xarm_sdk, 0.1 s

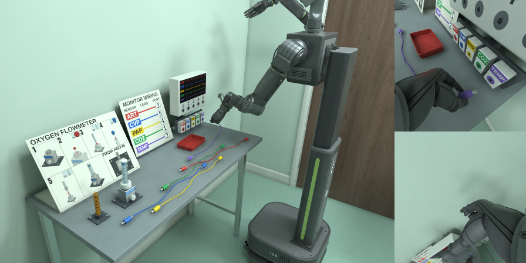R 523 -226 710, 29 90 -34, 82 -42 -40, 81, tips 13 -10 103, 18 89 104, 3 90 105, -11 90 102, -24 88 86. L 561 73 56, 52 -39 -76, -11 -91 40, 4, tips 12 -28 104, 13 -52 105, 5 -38 53, -8 -34 48, -18 -34 44. Base. Camera -407 1519 736, 55 -73 -40, -79 -61 1
right.set_servo_cartesian([522.8, -225.6, 710.1, -130.3, -58.6, 17.9])
right.set_gripper_position(850)
right.move_thumb(12.5, -10.4, 103.3)
right.move_index(17.8, 89.0, 104.3)
right.move_middle(3.3, 89.6, 105.3)
right.move_ring(-10.6, 89.9, 102.2)
right.move_little(-23.7, 87.8, 85.8)
left.set_servo_cartesian([560.8, 73.1, 55.5, 152.5, -31.0, 8.2])
left.set_gripper_position(42)
left.move_thumb(12.5, -28.4, 104.0)
left.move_index(12.9, -52.4, 104.8)
left.move_middle(5.4, -37.5, 52.7)
left.move_ring(-8.1, -34.1, 48.1)
left.move_little(-18.0, -34.0, 43.7)
base.move(0.0, 0.0, 0.0)

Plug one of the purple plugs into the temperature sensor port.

right.set_servo_cartesian([522.7, -225.4, 710.1, -130.4, -58.7, 18.0])
left.set_servo_cartesian([583.7, 72.9, 50.6, 151.6, -29.1, 16.1])
left.set_gripper_position(0)
left.move_thumb(13.9, -42.0, 99.2)
left.move_index(14.9, -38.5, 99.8)
left.move_middle(5.4, -37.6, 52.7)
left.move_ring(-8.2, -34.2, 47.9)
left.move_little(-17.8, -34.1, 43.7)
